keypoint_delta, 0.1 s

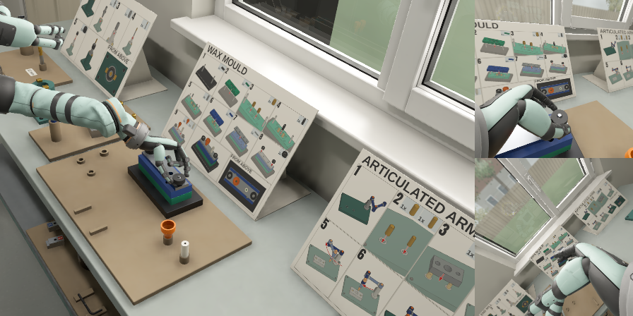R -304 326 782, -8 18 98, 92 40 1, 81, tips 13 -10 103, 18 89 104, 3 90 105. L -71 730 917, 44 71 -56, -79 0 -62, 20, tips 15 -16 105, 12 -60 105, 5 -37 53. Camera 827, 5 59 81, 100 -9 0

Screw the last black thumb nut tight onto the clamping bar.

R500500500500500500500500500 L503486496477507491510506513t498513499i501482500m500500504
